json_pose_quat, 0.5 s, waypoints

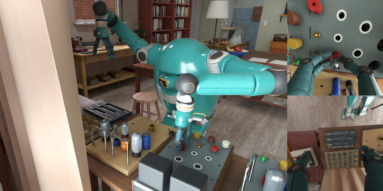R 363 -299 321, 0 0 -100, 0 100 0, 126, tips 0 -75 146, 12 74 147, -12 74 147. L 478 285 82, -4 -3 -100, 97 23 -5, 19, tips 0 19 145, 12 -16 146, -12 -16 147. Base. Camera 1058 603 520, -70 -61 -36, -66 75 1
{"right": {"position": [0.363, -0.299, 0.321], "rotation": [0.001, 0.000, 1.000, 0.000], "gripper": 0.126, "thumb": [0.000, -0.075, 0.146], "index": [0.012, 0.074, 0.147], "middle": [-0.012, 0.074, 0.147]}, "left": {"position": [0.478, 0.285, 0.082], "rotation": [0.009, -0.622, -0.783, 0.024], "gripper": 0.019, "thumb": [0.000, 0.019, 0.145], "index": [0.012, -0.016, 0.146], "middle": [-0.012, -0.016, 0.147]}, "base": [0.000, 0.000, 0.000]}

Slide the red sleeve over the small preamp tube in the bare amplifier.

{"left": {"position": [0.478, 0.286, 0.094], "gripper": 0.033, "thumb": [0.000, 0.026, 0.145], "index": [0.012, -0.024, 0.146], "middle": [-0.012, -0.025, 0.147]}}
